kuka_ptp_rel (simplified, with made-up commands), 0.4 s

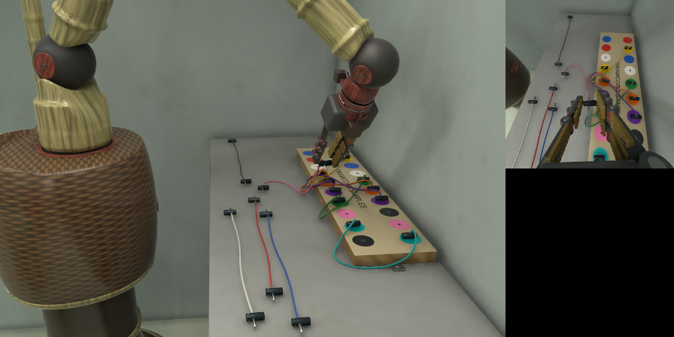R joints 42 32 24 77 31 72 40, 544 -282 143, 8 59 -81, 99 -14 -1, 28. Torso joints 207. Base. Camera 55 -1056 475, 35 86 -37, 93 -37 0

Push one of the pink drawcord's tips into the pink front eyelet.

PTP_REL {A1 6.07, A2 10.15, A3 0.38, A4 -6.52, A5 12.56, A6 1.48, A7 0.50}
GRIP(26.4)
